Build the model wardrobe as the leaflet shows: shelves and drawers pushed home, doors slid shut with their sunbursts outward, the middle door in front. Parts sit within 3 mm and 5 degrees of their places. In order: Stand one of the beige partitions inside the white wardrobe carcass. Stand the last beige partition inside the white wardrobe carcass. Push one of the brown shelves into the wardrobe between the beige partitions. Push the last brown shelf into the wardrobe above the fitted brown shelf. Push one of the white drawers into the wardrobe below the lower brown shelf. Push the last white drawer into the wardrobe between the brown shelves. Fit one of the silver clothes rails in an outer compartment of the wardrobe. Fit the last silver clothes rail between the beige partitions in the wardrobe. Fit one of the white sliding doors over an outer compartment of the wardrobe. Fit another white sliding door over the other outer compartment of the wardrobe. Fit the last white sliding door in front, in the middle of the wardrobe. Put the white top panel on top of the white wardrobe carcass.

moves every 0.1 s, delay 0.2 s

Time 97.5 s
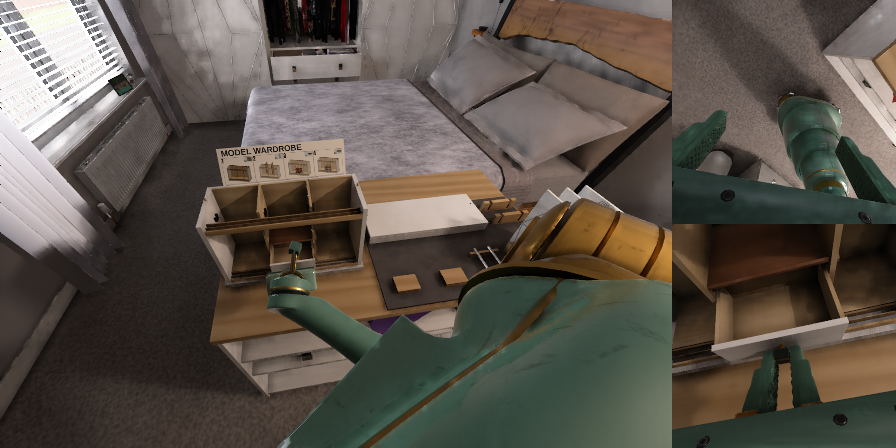C546 R471652353489568572599500515014e539618274 L390591249501600500574500567110e377540179 E457546

R497499526
R497499522
R497499518
R498499510
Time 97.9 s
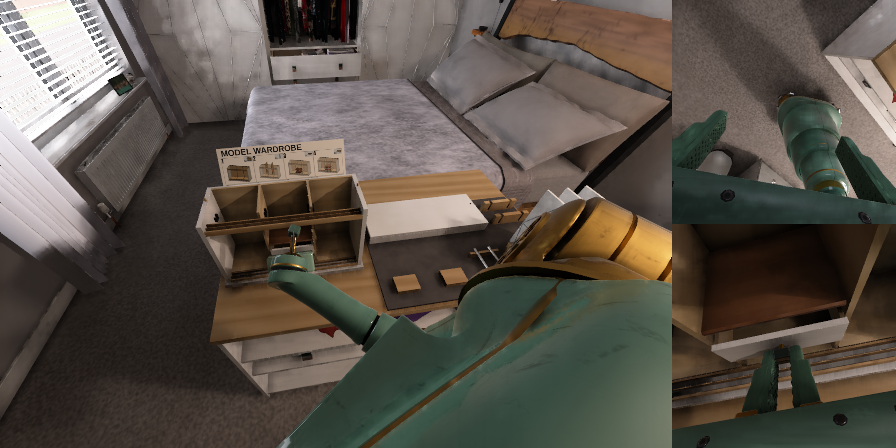C546 R470653365489568572599500515014e535617284 L390592249501600500574500567110e377540178 E457546

hold
hold
R501499500
hold
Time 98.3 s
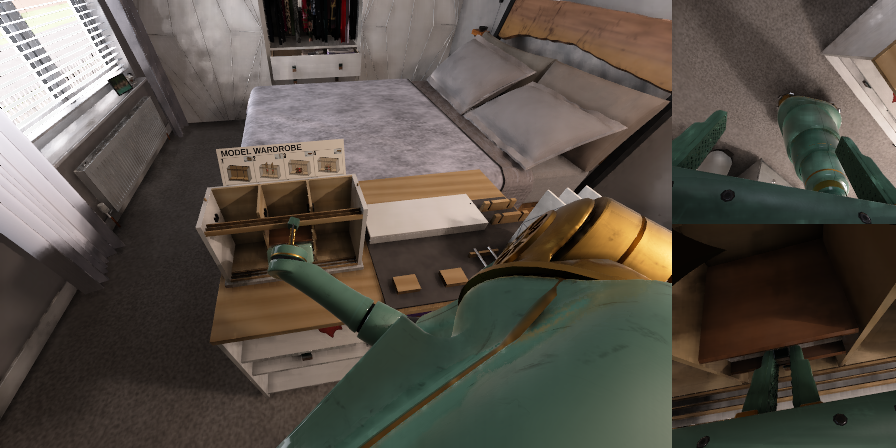C546 R469653370489568572599500515014e534616288 L390592249501600500574500567110e377540178 E457546

R500499502501500501500
R500499503
R500499503
R500499503
hold
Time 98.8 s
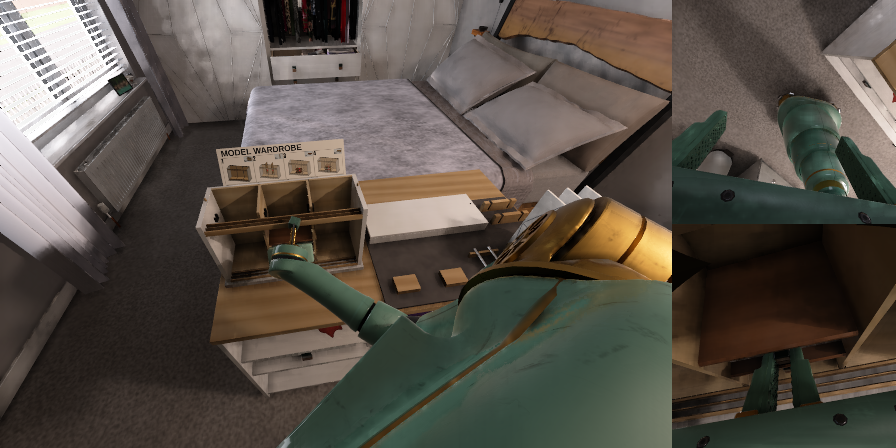C546 R469652371488568573599501515014e534616288 L390592249501600500574500567110e377540178 E457546

R500500500
hold
hold
hold
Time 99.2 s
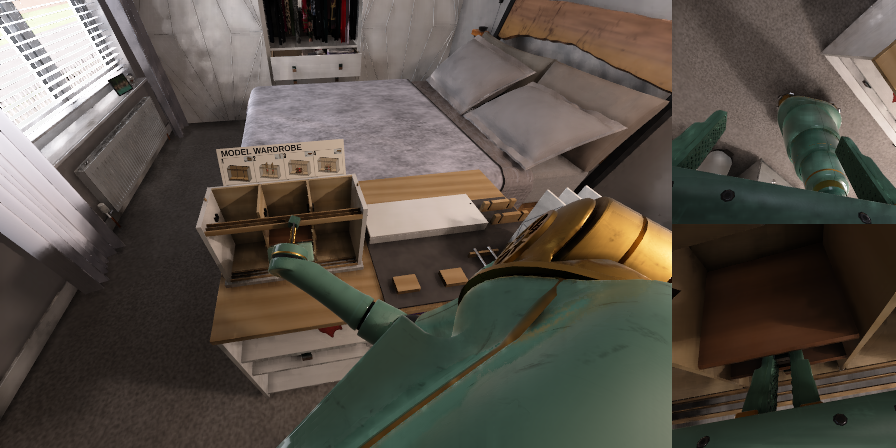C546 R469652372488568572599501515014e534616289 L390592249501600500574500567110e377540179 E457546

hold
hold
R500499500500500500517
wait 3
R501500499
